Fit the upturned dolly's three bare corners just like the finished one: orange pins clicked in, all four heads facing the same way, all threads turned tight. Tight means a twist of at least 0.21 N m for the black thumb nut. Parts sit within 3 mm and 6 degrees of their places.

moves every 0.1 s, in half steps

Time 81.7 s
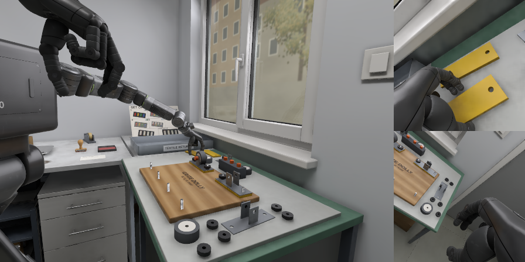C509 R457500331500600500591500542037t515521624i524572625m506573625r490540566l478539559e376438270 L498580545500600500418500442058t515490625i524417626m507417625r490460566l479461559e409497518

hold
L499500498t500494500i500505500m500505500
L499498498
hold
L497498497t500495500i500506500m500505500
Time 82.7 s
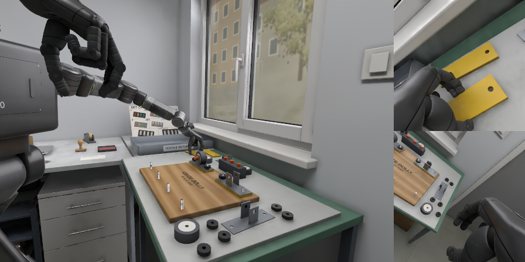C509 R457500331500600500591500542037t515521624i524572625m506573625r490540566l478539559e376438270 L498580545500600500418500442047t515486624i524424625m507424625r490460565l479461558e409496519

Lt501491499l501500497
L500496500t501491499i500505499m499504499r500500497
L500494500r500500497l501499498
L500492497l500500498
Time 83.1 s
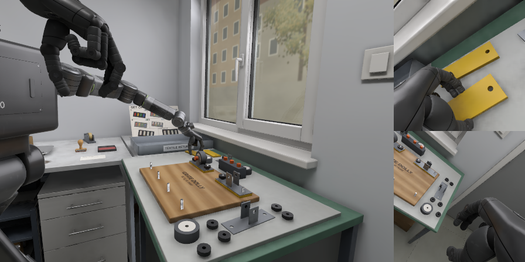C509 R457500331500600500591500542037t515521624i524572625m506573625r490540566l478539559e376438270 L498580545500600500418500443046t515485624i524424625m506424625r490460561l479460556e409496519

L500488497r500500497l500500498
L500484497
L499478498r500499497l500499498
L499468498500504500500
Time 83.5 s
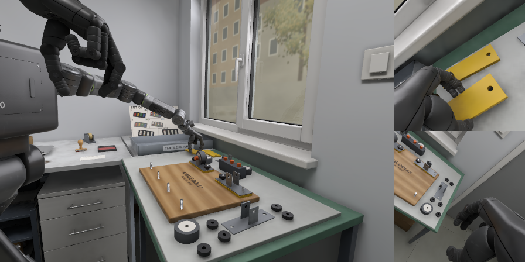C509 R457500331500600500591500542037t515521624i524572625m506573625r490540566l478539559e376439270 L498577545500600500418500443046t515485624i524424625m506424625r490459558l479460553e408495519

L499458498500512500500
L499450496500528500500i499505500r499499499l500499499
L497448490500542500500
L492458475500550500500
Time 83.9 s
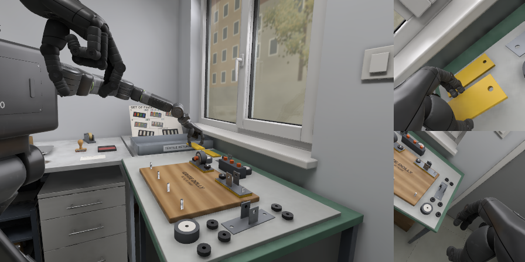C509 R457500331500600500591500542037t515521624i524572625m506573625r490540566l478539559e376439270 L498567544500600500407500462046t515485624i524424626m506424625r490458557l478459552e404492521

L482476458500552500500
L473488438500562500500
L467494425500572500500
L465498419500576500500
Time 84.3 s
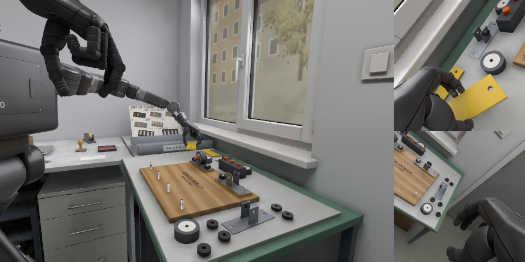C509 R457500331500600500591500542037t515521624i524572625m506573625r490540566l478539559e376439270 L492565531500600500400500507046t515485624i524424626m506424625r490458557l478459552e397490522

L466498418500578500500
L466500418500578500500t499492499m501504499r500499499
L465500417498578501500
L462500416498578501500
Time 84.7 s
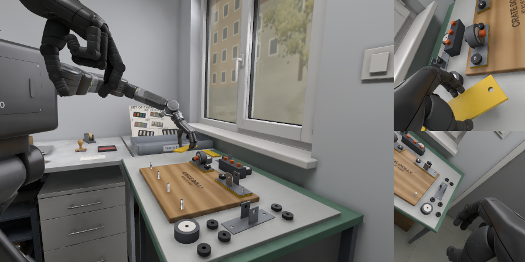C509 R457500331500600500591500542037t515521624i524572625m506573625r490540566l478539559e376438270 L485566515500600500419500558046t514485624i524424626m507424625r490458557l478459552e396489523

L464498415498580501500
L466498418500578500500
L467498415500580500500
L465500417501578502500t501491499
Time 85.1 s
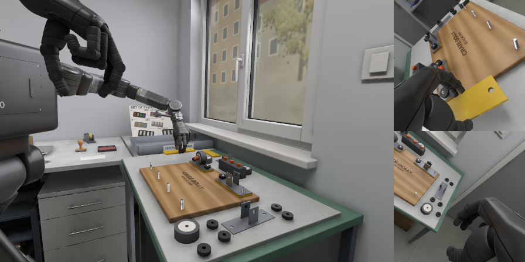C509 R457500331500600500591500542037t515521624i524572625m506573625r490540566l478539559e376438270 L477565498501600500463500593046t514485624i524424626m507424625r490458556l478459552e399490522

L465500417500578503500
L466498418500578503500
L466498418500578500500e545508488
L465498419500576500500e547508484
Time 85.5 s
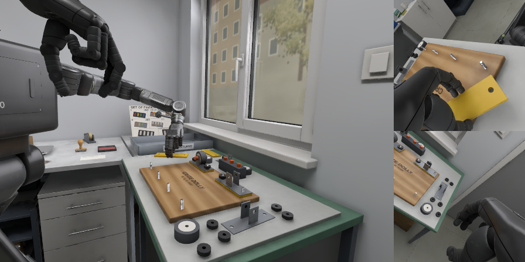C509 R457500331500600500591500542037t515521624i524572625m506573625r490540566l478539559e376438270 L470566481501600500518500598046t514485624i524424626m507424625r490458556l478459552e406493520

L468496420500576500500
L465500419501576502500
L466498418501576502500t502491499m499504499
L466498421500574500500
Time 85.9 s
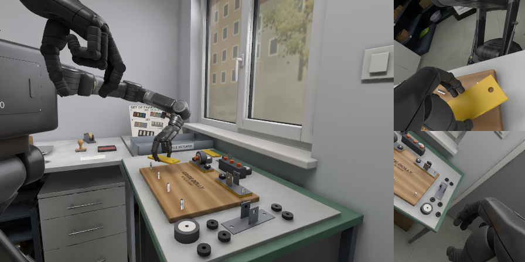C509 R457500331500600500591500542037t515521624i524572625m506573625r490540566l478539559e376438270 L463566465501600501567499574046t515485624i524424626m506424625r490458556l478459552e416496515

L467498422498572501500
L475498440498556501500
L482498458500540500500
L489498478500522500500
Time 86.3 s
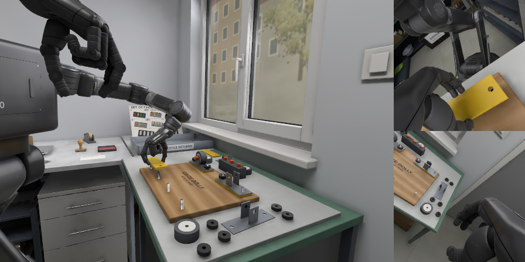C509 R457500331500600500591500542037t515521624i524572625m506573625r490540566l478539559e376438270 L458566453501600500590499544046t515485624i524424626m506424625r490458556l478459552e426499509

L495498491
hold
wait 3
L498498501
hold
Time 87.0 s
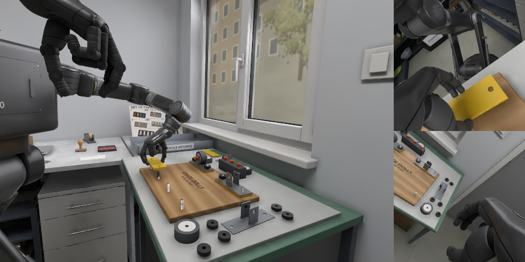C509 R457500331500600500591500542037t515521624i524572625m506573625r490540566l478539559e376438270 L458566453500600500590500543046t515485624i524424626m506424625r490458556l478459552e426499509

hold
hold
L496504498503500500500
L494510500506502500500
L496516498506502500500
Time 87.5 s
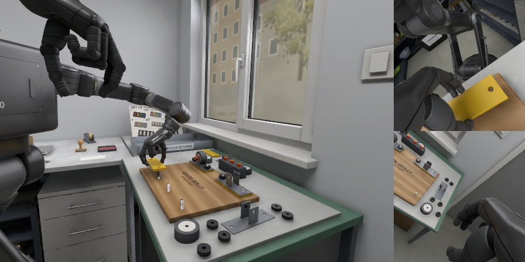C509 R457500331500600500591500542037t515521624i524572625m506573625r490540566l478539559e376438270 L457567453500600501590499543046t515485624i524424626m506424625r490458556l478459552e427499508

L499518498e508502493
L499522498503500500500e505502496
L499524498t500491499e506504495
L497528500
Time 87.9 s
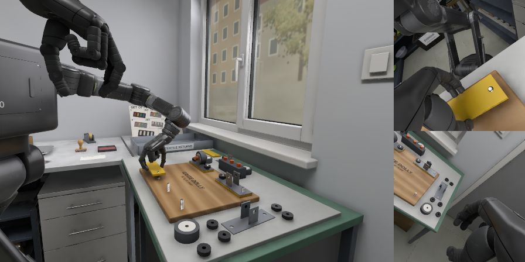C509 R457500331500600500591500542037t515521624i524572625m506573625r490540566l478539559e376438270 L457572453500600504590499543046t515485624i524424626m506424625r490458556l478459552e428500507

L500524500
L500516500
L499504498
hold
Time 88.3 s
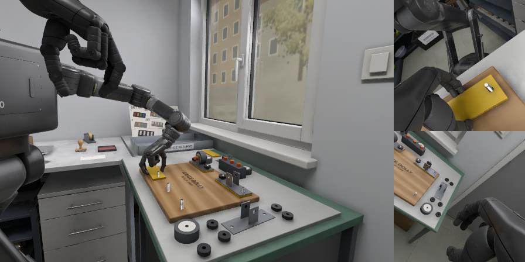C509 R457500331500600500591500542037t515521624i524572625m506573625r490540566l478539559e376438270 L457576453500600504590499543046t515485624i524424626m506424625r490458556l478459552e429501507

hold
Lt500494500i500503500m500503500
Lt500498500i500501500m500501500
Lt500501500i500499500m500499500
Lt500501500m500498500
Lt500501500i500498500m500498500
Lt500502500i500497500m500497500
Lt500504500i500493500m500495500r500501501l500501501
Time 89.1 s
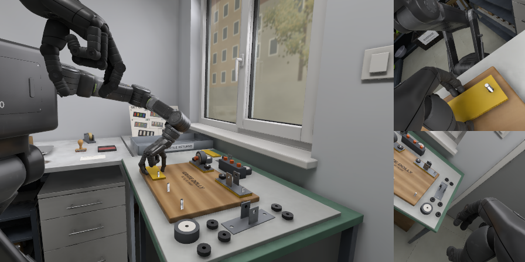C509 R457500331500600500591500542037t515521624i524572625m506573625r490540566l478539559e376438270 L457576453500600504590499543052t514488625i524421626m506421625r490458557l478459552e428501507

Lm500495500r500501504l501502503
Lt500501500i500497500
Lr500501507l501501505
L500496500
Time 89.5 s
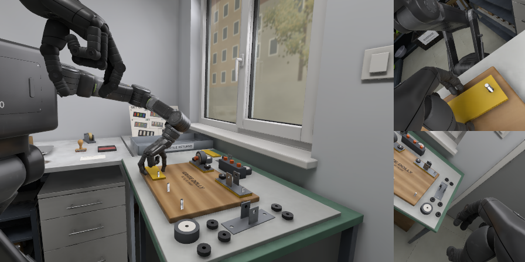C509 R457500331500600500591500542037t515521624i524572625m506573625r490540566l478539559e376438270 L457575453500600504590499543058t514490625i524417626m506417625r490459563l479461557e428501507

L500482500r500501505l500500503
L500466503500498500500r500500502l500500502
L506464513500486500500
L518470530500470500500t501500500
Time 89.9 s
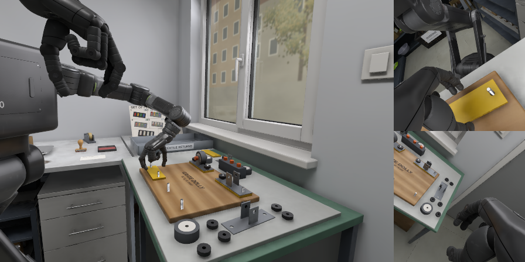C509 R457500331500600500591500542037t515521624i524572625m506573625r490540566l478539559e376438270 L458570455500600504587499548058t514490625i524417626m506417625r490460566l479461559e427500508

L530478550499450498500
L539484564499436498500
L544486573500430500500
L544486576500428500500
